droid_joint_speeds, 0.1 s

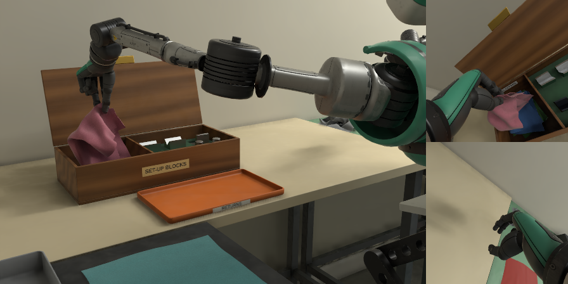R joints 94 77 -73 127 69 -73 53, 489 -243 137, 0 7 -100, 100 0 0, 36, tips 15 22 124, 24 72 125, 6 72 125, -10 40 66, -22 39 60. L joints 128 67 -112 55 108 -58 -16, 618 572 204, 10 -1 -99, -99 -1 -10, 0, tips 14 -35 126, 23 -49 125, 5 -51 127, -10 -43 56, -22 -41 51. Torso joints 201. Base. Camera -514 946 434, 82 -50 -27, -52 -85 -1

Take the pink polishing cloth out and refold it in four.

[-0.03, 0.06, 0.05, -0.06, 0.16, 0.21, 0.00, 0.62, 0.000, 0.000, 0.000, 0.000, 0.000, 0.000, 0.000, 0.000, 0.000, 0.000, 0.000, 0.000, 0.000, 0.000, 0.000, 0.22, -0.10, 0.16, -0.17, -0.13, -0.38, 0.00, 1.00, 0.000, 0.000, 0.000, 0.000, 0.000, 0.000, 0.000, 0.000, 0.000, 0.000, 0.000, 0.000, 0.000, 0.000, 0.000, 0.000, 0.000, 0.000, 0.00]
